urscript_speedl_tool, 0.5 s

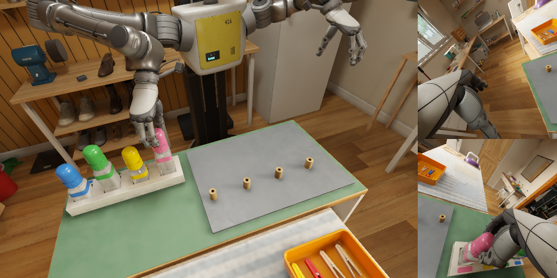R -187 389 466, 0 100 0, -18 0 -98, 39, tips 14 24 134, 25 79 135, 7 80 135, -11 44 68. L 413 317 738, 0 100 0, -67 0 74, 104, tips 9 10 133, 25 -112 135, 7 -113 135, -11 -113 131. Base. Camera 1413, -6 66 74, 100 9 0

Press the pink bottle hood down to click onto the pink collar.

speedl(in_tool([0.000, 0.000, -0.009, 0.00, 0.00, 0.00]), a=5) # right
rq_move(196) # right
set_thumb([0.000, 0.002, 0.000]) # right
set_index([0.000, -0.002, 0.000]) # right
set_middle([0.000, 0.000, 0.000]) # right
set_ring([0.000, 0.002, -0.010]) # right
speedl(in_tool([0.000, 0.000, 0.000, 0.00, 0.00, 0.00]), a=5) # left
rq_move(0) # left
set_thumb([0.000, 0.000, 0.000]) # left
set_index([0.000, 0.000, 0.000]) # left
set_middle([0.000, 0.000, 0.000]) # left
set_ring([0.000, 0.000, 0.000]) # left
set_base([0.000, 0.000, 0.000])
